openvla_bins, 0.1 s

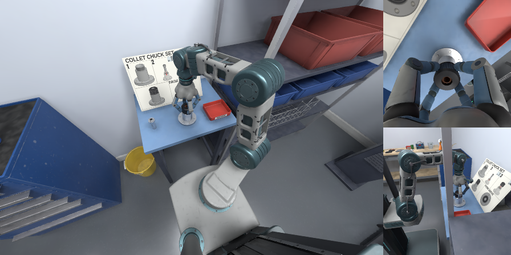R -26 -110 696, 0 58 81, 32 77 -55, 52, tips 0 -36 157, 35 0 157, 0 35 157, -36 0 157. Camera 601, 0 -58 -81

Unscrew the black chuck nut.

128 128 128 129 125 125 93 128 126 128 130 128 128 128 130 128 126 128 128
